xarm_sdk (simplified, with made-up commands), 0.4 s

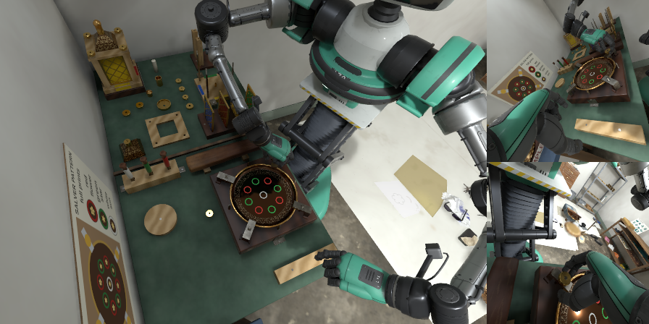R 345 -5 102, -2 -1 -100, -63 77 1, 34, tips 16 25 124, 26 74 126, 7 75 126, -10 40 66, -21 39 59. L 513 319 181, 5 -17 -98, -24 95 -18, 48, tips 15 -4 125, 15 -89 125, 6 -44 74, -9 -40 66, -21 -39 59. Base. Camera 756 188 805, -40 -31 -86, -71 70 8
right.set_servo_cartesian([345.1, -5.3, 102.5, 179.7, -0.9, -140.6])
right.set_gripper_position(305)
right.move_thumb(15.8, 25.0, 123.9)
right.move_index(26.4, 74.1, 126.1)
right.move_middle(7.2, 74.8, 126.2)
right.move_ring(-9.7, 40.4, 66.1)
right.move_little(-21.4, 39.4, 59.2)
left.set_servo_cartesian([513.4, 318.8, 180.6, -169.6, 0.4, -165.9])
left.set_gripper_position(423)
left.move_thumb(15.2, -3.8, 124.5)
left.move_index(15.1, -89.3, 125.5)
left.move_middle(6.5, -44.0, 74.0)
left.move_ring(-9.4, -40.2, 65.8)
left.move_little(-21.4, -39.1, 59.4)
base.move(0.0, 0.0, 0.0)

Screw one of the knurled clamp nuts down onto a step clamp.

right.set_servo_cartesian([353.1, 6.2, 101.6, 180.0, -0.6, -141.5])
right.set_gripper_position(260)
right.move_thumb(14.7, 23.8, 124.0)
right.move_index(22.8, 68.2, 124.8)
right.move_middle(5.9, 68.0, 125.0)
right.move_ring(-9.7, 40.4, 66.3)
right.move_little(-21.2, 39.3, 58.5)
left.set_servo_cartesian([516.2, 319.9, 178.4, -169.5, 0.1, -165.9])
left.set_gripper_position(418)
left.move_thumb(15.3, -3.9, 124.5)
left.move_index(15.1, -89.7, 125.5)
left.move_middle(6.5, -44.0, 74.1)
left.move_ring(-9.5, -40.3, 65.8)
left.move_little(-21.3, -39.1, 60.0)
base.move(1.5, 0.7, 0.0)
